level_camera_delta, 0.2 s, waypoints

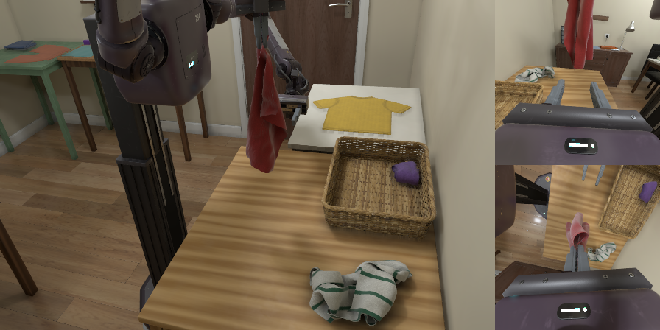R 13 279 962, 0 100 0, 100 0 6, 2. L 73 580 1139, -30 12 -95, -95 0 30, 50. Base. Camera 820, -4 54 84, 100 8 0

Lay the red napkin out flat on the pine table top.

R500501500500468499498 L505504477501500500500 B500500500
